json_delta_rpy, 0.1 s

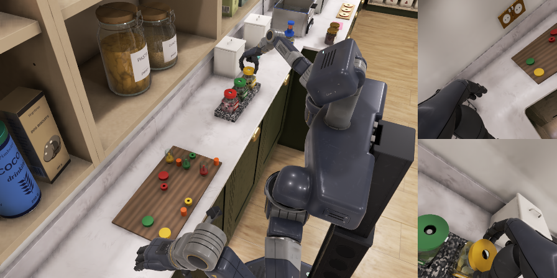R 516 -682 135, 0 0 -100, 98 -18 0, 56, tips 15 10 124, 24 80 125, 7 80 125, -10 40 66, -21 39 59. L 300 456 259, 0 0 -100, -100 0 0, 96, tips 15 12 123, 21 -106 124, 4 -106 125, -13 -107 122, -28 -104 102. Base. Camera 37 760 1047, 32 -66 -68, -90 -44 0

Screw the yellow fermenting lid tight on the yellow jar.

{"right": {"rotation": {"roll": 0.0, "pitch": 0.1, "yaw": -8.2}, "grip": 0.40, "thumb": {"thumb_x": 0.4, "thumb_y": 2.7, "thumb_z": -0.5}, "index": {"index_x": -0.5, "index_y": -1.2, "index_z": 0.0}, "middle": {"middle_x": -0.5, "middle_y": -1.1, "middle_z": -0.1}, "little": {"little_x": 0.5, "little_y": 0.0, "little_z": -1.0}}}
